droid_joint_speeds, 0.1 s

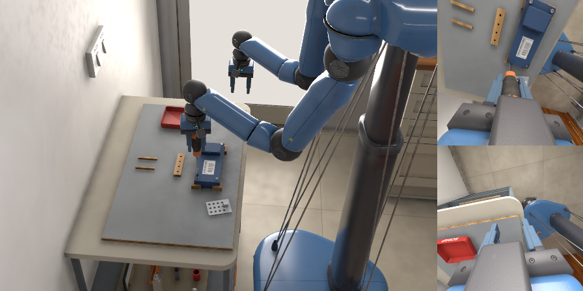R joints 46 -4 100 0 -96 49, 310 -453 101, 0 0 -100, -100 9 0, 50. L joints -30 15 94 0 -109 -57, 463 -8 196, 0 0 -100, -100 -5 0, 33. Torso joints 828. Base. Camera 376 1392 1468, 1 -74 -67, -100 -1 0

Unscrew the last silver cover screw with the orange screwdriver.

[0.00, 0.00, 0.00, 0.00, 0.00, 0.00, 0.47, 0.00, 0.01, 0.00, 0.00, -0.01, -2.21, 1.00, 0.000, 0.000, 0.000, 0.00]
